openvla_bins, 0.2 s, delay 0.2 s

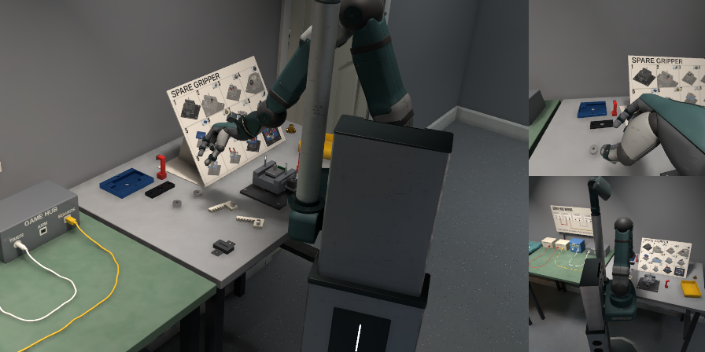R -159 -53 1828, -59 79 17, -40 -47 79, 21, tips 15 21 124, 16 72 125, 6 43 74. Base. Camera 1017, 6 -87 -49

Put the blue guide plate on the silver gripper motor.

128 128 128 128 128 128 56 128 128 128 128 128 128 128 128 128 127 128 128
